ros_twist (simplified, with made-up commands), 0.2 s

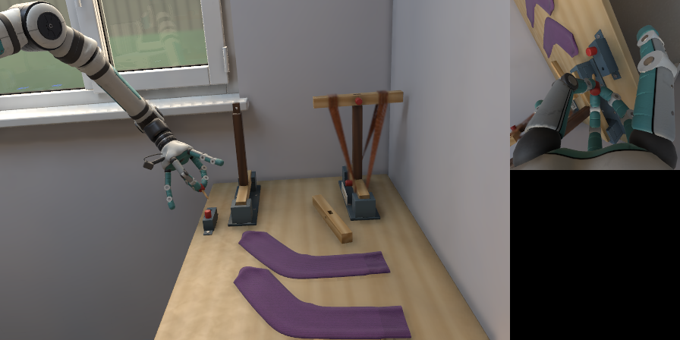R 605 334 100, 44 -56 -70, 40 82 -41, 12, tips 0 -12 145, 90 -29 145, 8 12 145, -8 12 145, -97 -31 142. Base. Camera 550 -816 563, 18 92 -35, 97 -22 -8

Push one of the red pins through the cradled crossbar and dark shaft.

twist: {linear: {x: 0.037, y: 0.054, z: -0.033}, angular: {x: -0.93, y: 0.01, z: 0.87}}
gripper: {position: 0.008}
thumb: {thumb_x: 0.000, thumb_y: 0.000, thumb_z: 0.000}
index: {index_x: 0.000, index_y: 0.000, index_z: 0.000}
middle: {middle_x: 0.000, middle_y: 0.000, middle_z: 0.000}
ring: {ring_x: 0.000, ring_y: 0.000, ring_z: 0.000}
little: {little_x: 0.000, little_y: 0.000, little_z: 0.000}
cmd_vel: {linear: {x: 0.000, y: 0.000}, angular: {z: 0.00}}
